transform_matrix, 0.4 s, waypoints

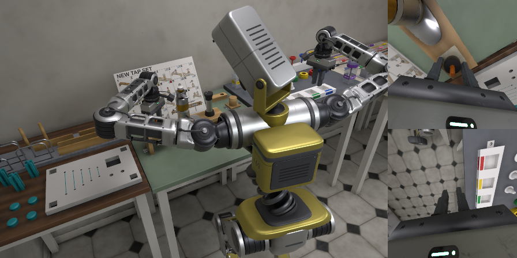R 361 -380 981, 0 0 -100, 96 29 0, 20. L 382 357 903, 0 1 -100, -78 62 0, 44. Base. Camera -628 356 1535, 82 -13 -56, -21 -97 -8
right matrix: -0.290 0.957 0.002 0.361 0.957 0.290 0.001 -0.380 0.001 0.003 -1.000 0.981; gripper: 0.020
left matrix: -0.622 -0.783 0.001 0.382 -0.783 0.622 0.006 0.357 -0.005 0.003 -1.000 0.903; gripper: 0.044
base: 0.000 0.000 0.000

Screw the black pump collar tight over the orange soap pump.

left matrix: -0.697 -0.717 0.001 0.382 -0.717 0.697 0.006 0.357 -0.005 0.003 -1.000 0.903; gripper: 0.032
